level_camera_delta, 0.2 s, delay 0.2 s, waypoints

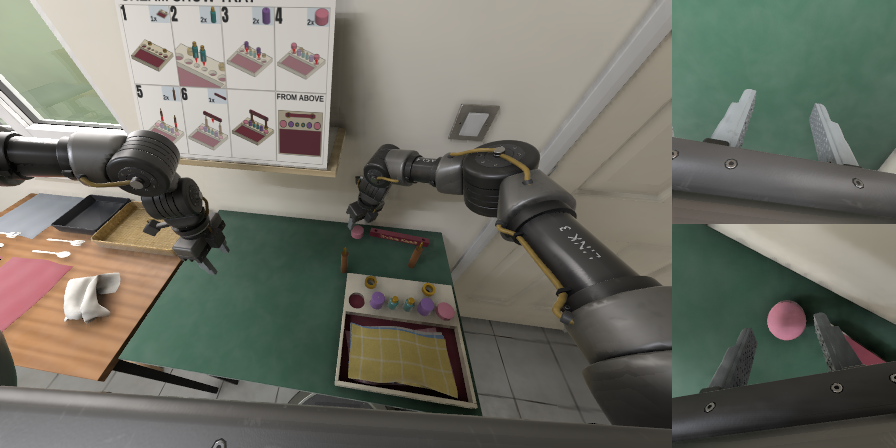R 81 590 527, -13 97 21, 86 0 51, 59. L -302 491 312, 0 100 0, 15 0 99, 55. Base. Head 3 49. Camera 1442, 0 75 66, 100 0 0

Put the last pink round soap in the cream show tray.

R500504502500500500500 L500500500 B500500500
